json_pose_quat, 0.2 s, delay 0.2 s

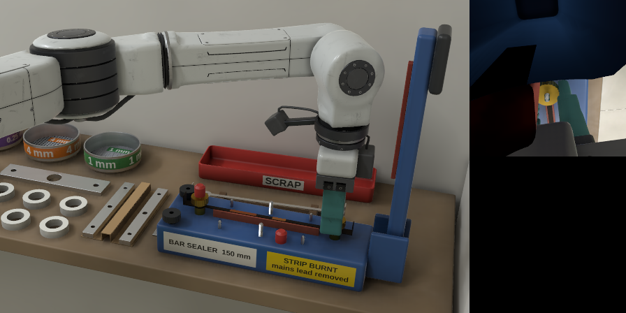R 737 -481 80, 0 -1 -100, -99 10 0, 24. Camera -92 -416 618, 88 8 -48, 10 -99 3
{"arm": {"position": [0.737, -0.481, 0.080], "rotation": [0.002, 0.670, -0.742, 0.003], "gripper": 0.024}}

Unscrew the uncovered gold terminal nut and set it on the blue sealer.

{"arm": {"position": [0.731, -0.482, 0.083], "rotation": [-0.001, 0.913, -0.408, 0.002], "gripper": 0.019}}
